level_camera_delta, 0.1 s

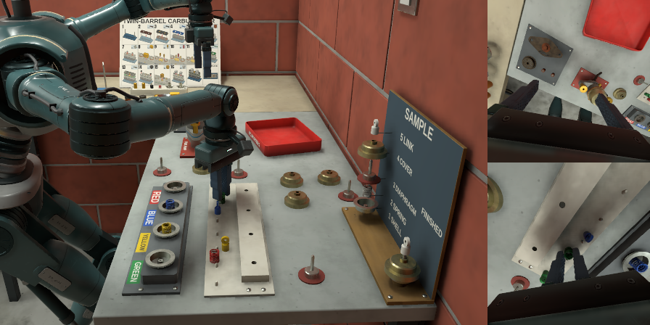R -48 473 895, 0 100 1, -62 1 -79, 17. L -119 299 1333, 0 100 0, 30 0 -96, 110. Base. Camera 504, 0 41 91, 100 0 0

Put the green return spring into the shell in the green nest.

R500492500500499500492 L500500500 B500500500
